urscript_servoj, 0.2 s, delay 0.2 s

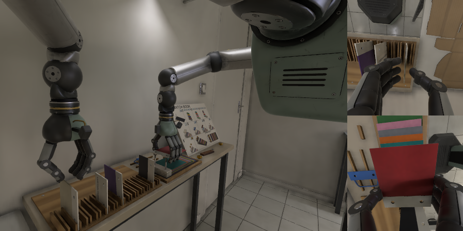R joints 92 12 -111 94 -69 0 -8, 486 -19 902, -1 0 -100, -100 -1 1, 83, tips 0 -52 145, 23 48 146, 0 48 146, -23 48 146. L joints 108 59 -123 110 -71 3 50, 474 347 956, 0 -1 -100, -1 100 -1, 17, tips 0 18 145, 23 -17 147, 0 -17 147, -23 -16 146. Torso joints 798. Base. Camera 28 496 1166, 63 -77 -14, -77 -64 5
servoj([1.6017, 0.2015, -1.9340, 1.6446, -1.2111, 0.0061, -0.1461]) # right
rq_move(88) # right
set_thumb([0.000, -0.052, 0.145]) # right
set_index([0.023, 0.048, 0.146]) # right
set_middle([0.000, 0.048, 0.146]) # right
set_ring([-0.023, 0.048, 0.146]) # right
servoj([1.8865, 1.0347, -2.1397, 1.9261, -1.2350, 0.0514, 0.8685]) # left
rq_move(220) # left
set_thumb([0.000, 0.018, 0.145]) # left
set_index([0.023, -0.017, 0.147]) # left
set_middle([0.000, -0.017, 0.147]) # left
set_ring([-0.023, -0.016, 0.146]) # left
set_torso([0.798])
set_base([0.000, 0.000, 0.0000])

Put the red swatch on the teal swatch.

servoj([1.5979, 0.2011, -1.9394, 1.6464, -1.2027, -0.0112, -0.1538]) # right
rq_move(118) # right
set_thumb([0.000, -0.027, 0.143]) # right
set_index([0.023, 0.036, 0.147]) # right
set_middle([0.000, 0.036, 0.146]) # right
set_ring([-0.023, 0.035, 0.146]) # right
servoj([1.8744, 1.0339, -2.1417, 1.9189, -1.2252, 0.0449, 0.8626]) # left
set_thumb([0.000, 0.018, 0.144]) # left
set_index([0.023, -0.017, 0.146]) # left
set_base([0.000, 0.000, 0.0001])
